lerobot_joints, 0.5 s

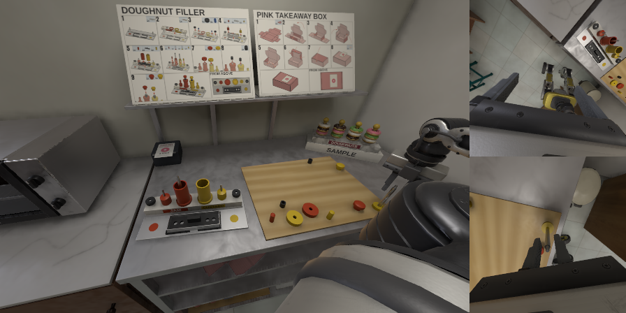R joints 91 132 -97 91 -91 84 -130, 72 -660 102, 0 0 -100, -100 2 0, 26. L joints 160 38 -119 93 -38 108 -132, 330 200 469, 0 0 -100, 0 -100 0, 110. Torso joints 433. Base. Head -38 36. Camera 109 -53 482, 64 -49 -59, -61 -79 0
{"right_j1.pos": 91.3, "right_j2.pos": 131.5, "right_j3.pos": -96.8, "right_j4.pos": 90.9, "right_j5.pos": -91.1, "right_j6.pos": 84.2, "right_j7.pos": -129.6, "right_grip.pos": 23, "left_j1.pos": 160.1, "left_j2.pos": 38.3, "left_j3.pos": -119.3, "left_j4.pos": 92.6, "left_j5.pos": -37.7, "left_j6.pos": 107.9, "left_j7.pos": -131.6, "left_grip.pos": 100, "t1.pos": 433.2, "forward.pos": 0.0, "left.pos": 0.0, "turn_left.pos": 0.0, "pan.pos": -37.5, "tilt.pos": 36.0}

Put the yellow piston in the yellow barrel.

{"right_j1.pos": 91.3, "right_j2.pos": 131.6, "right_j3.pos": -96.9, "right_j4.pos": 90.9, "right_j5.pos": -91.1, "right_j6.pos": 84.1, "right_j7.pos": -129.6, "right_grip.pos": 0, "left_j1.pos": 160.1, "left_j2.pos": 38.3, "left_j3.pos": -119.3, "left_j4.pos": 92.7, "left_j5.pos": -37.7, "left_j6.pos": 107.9, "left_j7.pos": -131.5, "left_grip.pos": 100, "t1.pos": 433.5, "forward.pos": 0.0, "left.pos": 0.0, "turn_left.pos": 0.0, "pan.pos": -37.5, "tilt.pos": 36.0}
